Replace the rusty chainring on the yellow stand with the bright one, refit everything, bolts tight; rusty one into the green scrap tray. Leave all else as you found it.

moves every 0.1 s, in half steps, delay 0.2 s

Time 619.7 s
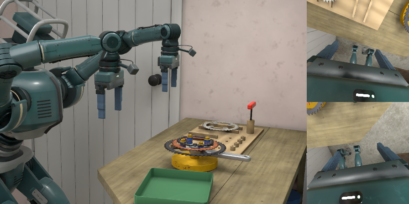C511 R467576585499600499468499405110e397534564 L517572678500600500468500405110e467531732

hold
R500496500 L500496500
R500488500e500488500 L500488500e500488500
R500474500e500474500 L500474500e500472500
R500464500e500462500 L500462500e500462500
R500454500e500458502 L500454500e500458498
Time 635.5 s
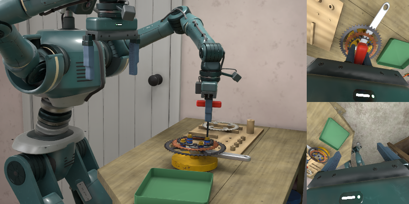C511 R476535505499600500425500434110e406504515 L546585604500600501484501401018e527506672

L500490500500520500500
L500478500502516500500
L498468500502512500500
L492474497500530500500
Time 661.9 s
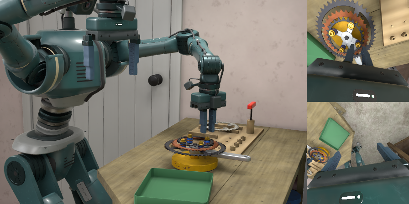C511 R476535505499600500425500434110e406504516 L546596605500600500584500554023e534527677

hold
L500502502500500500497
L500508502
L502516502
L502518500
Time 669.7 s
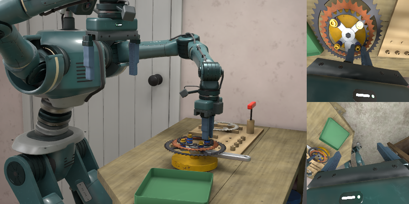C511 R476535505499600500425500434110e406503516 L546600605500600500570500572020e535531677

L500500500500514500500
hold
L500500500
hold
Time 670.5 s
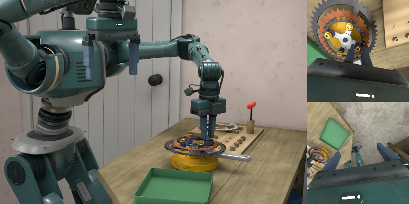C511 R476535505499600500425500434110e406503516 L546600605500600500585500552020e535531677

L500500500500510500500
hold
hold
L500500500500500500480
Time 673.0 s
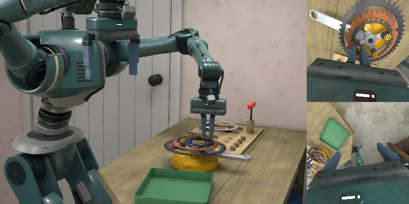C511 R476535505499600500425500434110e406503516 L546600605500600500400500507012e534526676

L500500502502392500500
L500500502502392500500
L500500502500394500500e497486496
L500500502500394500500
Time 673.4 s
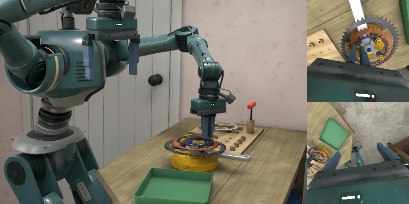C511 R476535505499600500425500434110e406503516 L546600605500600500427500432012e533523675

L500500502500392500500
L500500502500392500500e495484493
L500500502500392500500
L500500502500392500500e493482491
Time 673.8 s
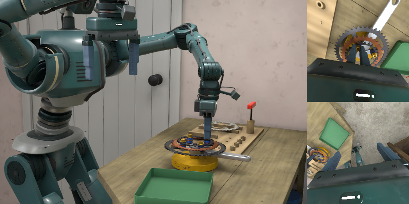C511 R476535505499600500425500434110e406503516 L546600605500600500500500400012e532520674

L500500502500392500500
L500500502500394500500
L500500502500402500500e493482489
L500500500500426500500
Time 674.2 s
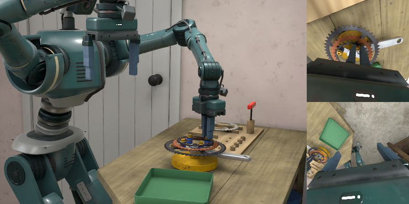C511 R476535505499600500425500434110e406503516 L546600605500600500573500431012e531517673

L502500500502452500510
L502500502502476500507
L500500500500492500500
hold
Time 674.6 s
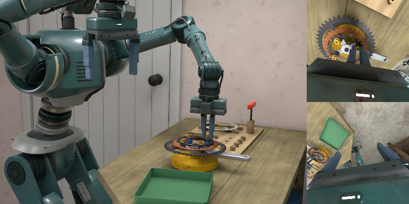C511 R476535505499600500425500434110e406503516 L546600605500600500596500472014e530515671

L500500500500504500500
L500500500500516500500
L500500500500536500500
L500500500500564500500e503508504
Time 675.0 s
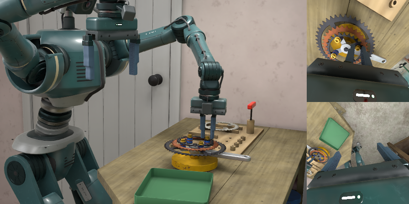C511 R476535505499600500425500434110e406503516 L546600605500600500597500474019e530514671

L500500500500590500500
L500500500500602500500e505512507
L500500500500606500500
L500500500500608500500
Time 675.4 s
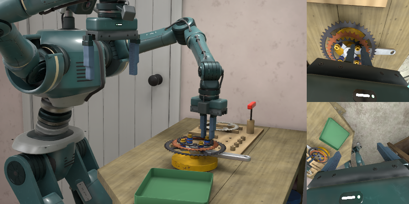C511 R476535505499600500425500434110e406503516 L546600605501600500575500434019e531517672

L498502500500608502500e505516507
L500500500500608500500
L500500500500608500500
L500500500500606500500e504512503
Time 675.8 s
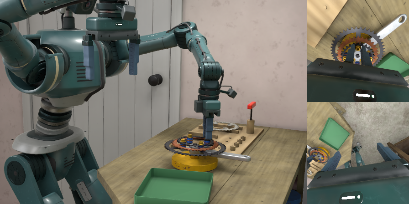C511 R476535505499600500425500434110e406503516 L546600605500600500494500400019e532521674

L500500500500606500500
L500500500500608500500
L500500500500608500500e503512504
L500500500500608500500
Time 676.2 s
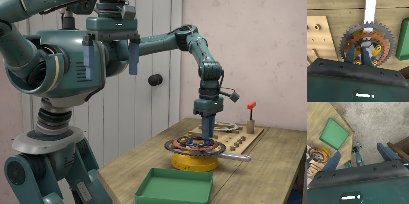C511 R476535505499600500425500434110e406503516 L546600605500600500423500436019e533524676

L500500500500608500500e502508500
L500500500500608500500
L500500500500608500500
L500500500500606500500e502508502
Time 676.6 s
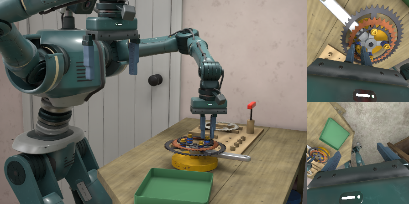C511 R476535505499600500425500434110e406503516 L546600605500600500401500513019e534526676

L500500500500606500500
L500500498500608500500e500504500
L500500500500608500500
L500500500500608500500
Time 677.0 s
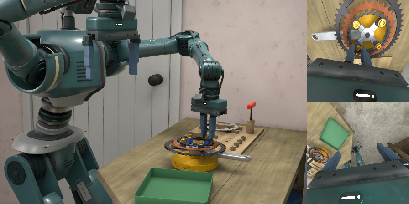C511 R476535505499600500425500434110e406503516 L546600605500600500433500574019e534528676

L500500500500608500500e501508506
L502500500498608500500
L500500500500606500500e500502502
L498500500500604500500
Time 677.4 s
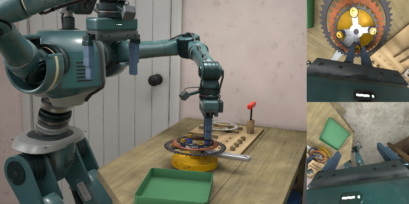C511 R476535505499600500425500433110e406503516 L546600605500600500519500598019e535530677

L498498498500600500500
L500500500500576500500e500500502
L502502500500548500500
L500500500500524500500
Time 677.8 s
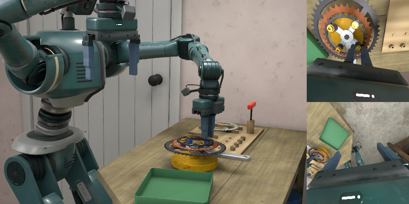C511 R476535505499600500425500434110e406503516 L546600605500600500581500558019e535531677

hold
hold
hold
L500500500500500500490
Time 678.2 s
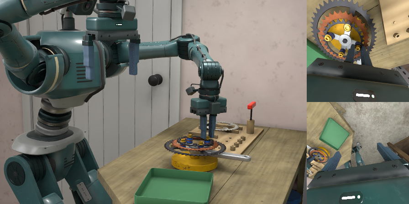C511 R476535505499600500425500434110e406503516 L546600605500600500589500545019e535531677

hold
hold
hold
L500500500500490500500
L500500500500474500497
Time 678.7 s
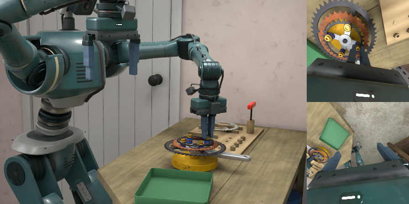C511 R476535505499600500425500434110e406503516 L546600605500600500590500545012e535531677

L500500500500450500500
L500500500500422500500
L500500500500402500500e500494500
L502500500500394500500
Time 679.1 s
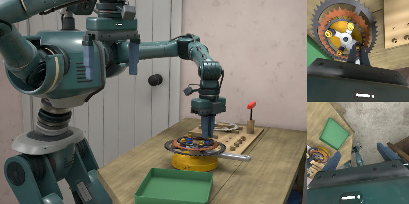C511 R476535505499600500425500434110e406503516 L546600605500600500573500568012e535531677

L502500500500392500500e498488498
L502500500500392500500
L502500500500392500500
L502500500500390500500e499490496
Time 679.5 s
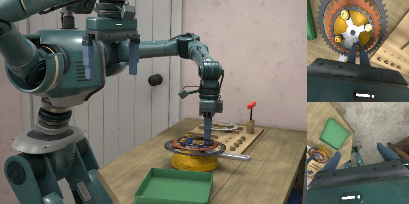C511 R476535505499600500425500434110e406503516 L546600605500600500502500600012e534529677

L502500500502390500500
L502500500502392500500e497486494
L502500500500392498500
L502500500500392498500
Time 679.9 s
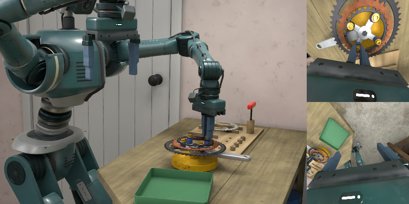C511 R476535505499600500425500434110e406503516 L546599605500600500428500569012e534527676

L502502500500392500500e498492498
L500502500500390500500
L500502500500390500500e497486496
L500502500500392500500
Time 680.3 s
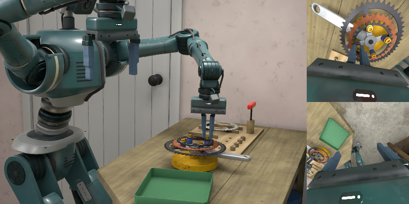C511 R476535505500600500425500434110e406503516 L546599605500600500400500495012e534525676

L500502500500392500500
L500502502500392500500e497486496
L500502502500392500500
L500502500500392500500e495484493
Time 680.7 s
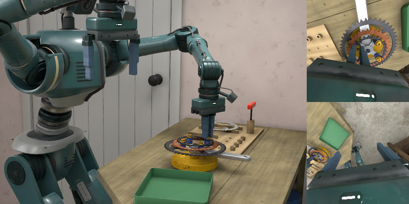C511 R476535505499600500425500434110e406503516 L546599605500600500436500423012e533522675

L500502500500390500500
L500500500500390500500
L500500502500392500500e495484493
L500500502500392500500
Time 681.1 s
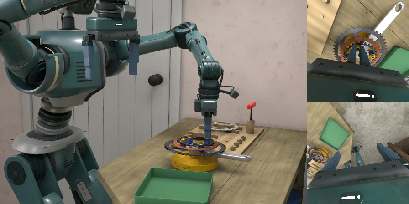C511 R476535505499600500425500434110e406503516 L546599605501600500514500401012e532520674

L502500502500392500500e493482491
L502498502500394500500
L500498500500412500500
L500498500500438500500e493484493
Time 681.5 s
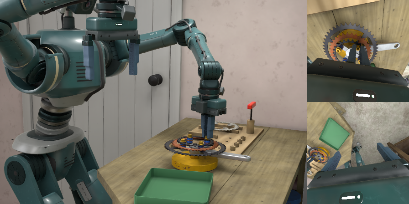C511 R476535505499600500425500434110e406503516 L546599605500600500582500442012e531516672

L500498500500464500500
L502498500500486500500
L500500500500496500500
hold
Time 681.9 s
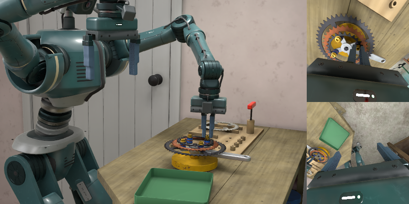C511 R476535505499600500425500434110e406503516 L546599605500600500598500480012e530514671

hold
L500492500
L500482500
L502476502500504500500
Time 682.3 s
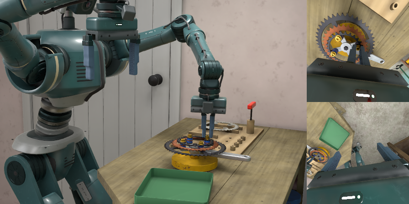C511 R476535505499600500425500434110e406503516 L546599605500600500598500481012e530513671

L504476503500510500500
L509480509500530500500
L516486516500556500500
L521494523502580500500
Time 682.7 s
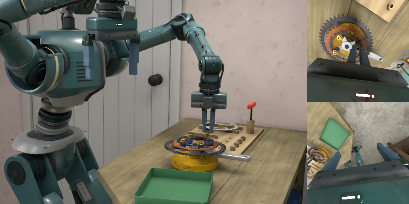C511 R476535505499600500425500434110e406503516 L547594605500600500597500474012e529512674

L527498526500594500500e509514525
L527500528500600500500e508514527
L527500528500602500500e508516527
L528500530500604500500e508518527
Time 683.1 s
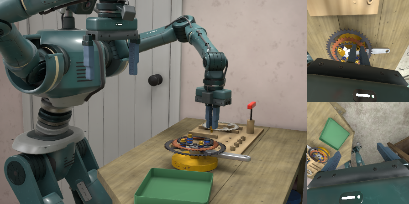C511 R476535505499600500425500434110e406503516 L552592610500600500563500423012e532515680

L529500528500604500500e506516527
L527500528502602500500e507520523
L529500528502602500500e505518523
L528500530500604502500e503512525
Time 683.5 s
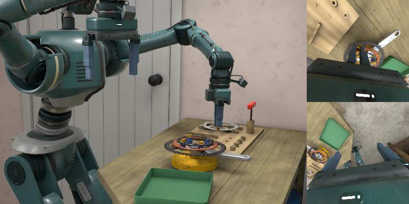C511 R476535505499600500425500434110e406503516 L558592617500600500490500400012e533519685

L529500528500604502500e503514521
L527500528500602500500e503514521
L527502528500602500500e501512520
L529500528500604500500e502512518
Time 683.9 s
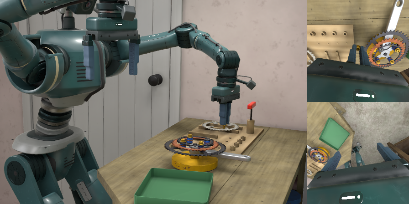C511 R476535505499600500425500434110e406503516 L564592623500600501423500436012e534522690

L527504528500602500500e502514516
L525520527500594500500e502518516
L523538523500582500500
L516554514500556500500
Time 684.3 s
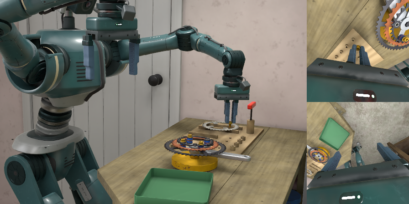C511 R476535505499600500425500434110e406503516 L570593630500600500400500507012e534526694

L507562507500530500500
L502550502500512498500
L500532500
L498514500500500500500
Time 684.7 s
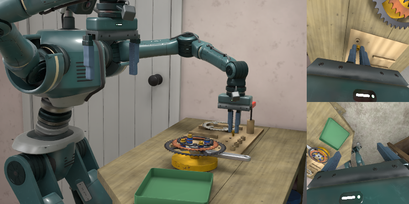C511 R476535505499600500425500434110e406503516 L573605633500600501409499542011e535532694

hold
hold
L502508498
L502514498
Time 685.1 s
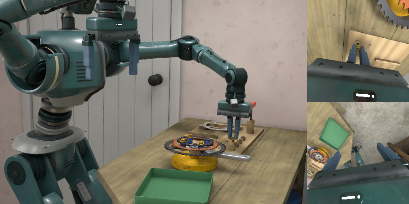C511 R476535505499600500425500434110e406503516 L573608633500600501410500543011e535533694

L500514498
L500510500
L500506500
L502506500
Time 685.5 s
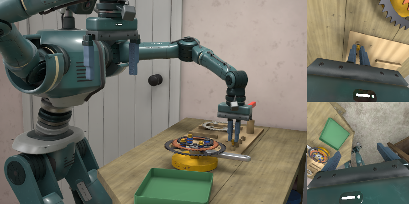C511 R476535505499600500425500434110e406503516 L573611632500600501410500543011e535535693

L500508500
L500510500
L500510500e501500496
L500510500e501500496
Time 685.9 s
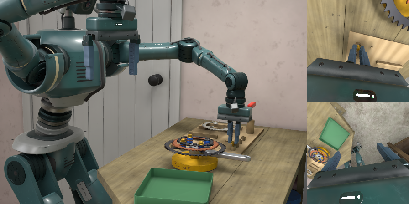C511 R476535505499600500425500434110e406503516 L573612632500600501410500543011e536536693

L500506500
hold
hold
L500500500498500500508
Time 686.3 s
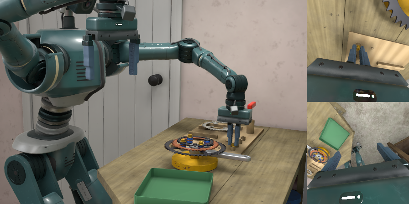C511 R476535505499600500425500434110e406503516 L573614633500600501410500543011e536536693

hold
hold
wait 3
L500490500
L500474500
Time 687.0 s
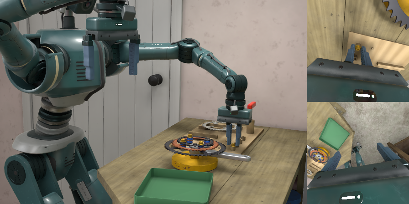C511 R476535505499600500425500434110e406503516 L573614633500600500410500543019e536536693

L498452498500502500500
L496434497502506500500
L485430490500522500500e496462503
L472436480500542500503
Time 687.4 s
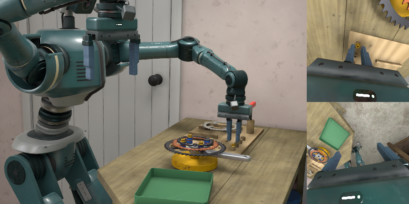C511 R476535505499600500425500434110e406503516 L573606632500600500410500544019e535532694

L454458468500566500500
L439480456500586500500
L434494451502598500500e501496474
L430498448500604500500e500492472
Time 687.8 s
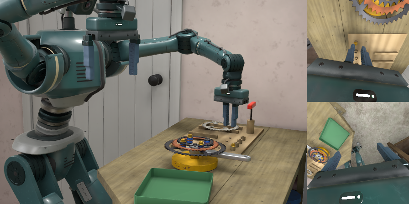C511 R476535505499600500425500434110e406503516 L565595627501600500434500575019e535527693

L428500448500604502500e500496468
L428502448500604502500e501504464
L430500448500604500500e499502460
L430502450500604500500e498502457
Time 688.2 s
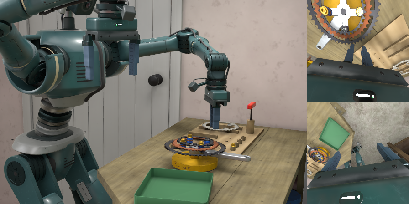C511 R476535505499600500425500433110e406503516 L550594615500600500506500600022e535526686

L432500451500602500500e496502453
L434500453500598502500e496506457
L445500460500582502500e495506461
L458502468500564500500e494504467
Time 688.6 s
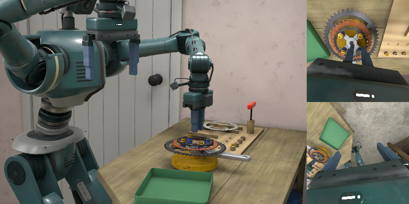C511 R476535505499600500425500434110e406503516 L534594604501600500575499566022e534527676

L474508480500540500500
L487514490500518500500
L496510497498506500500
hold
